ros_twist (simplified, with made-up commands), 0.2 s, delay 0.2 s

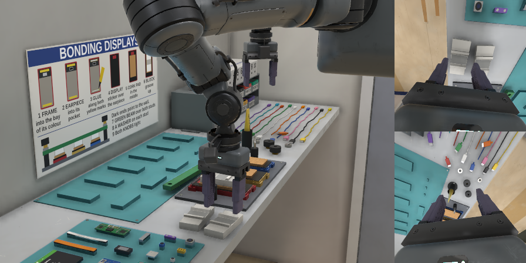R 352 -320 199, 0 0 -100, -81 -59 0, 74. L 232 268 47, 0 0 -100, 100 -9 0, 56. Base. Camera -133 1186 476, 40 -87 -27, -91 -42 0

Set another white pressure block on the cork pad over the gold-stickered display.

right_twist: {linear: {x: 0.000, y: 0.000, z: 0.000}, angular: {x: 0.00, y: 0.00, z: 0.00}}
right_gripper: {position: 0.074}
left_twist: {linear: {x: 0.000, y: 0.000, z: -0.002}, angular: {x: 0.00, y: 0.00, z: 0.00}}
left_gripper: {position: 0.056}
cmd_vel: {linear: {x: 0.000, y: 0.000}, angular: {z: 0.00}}
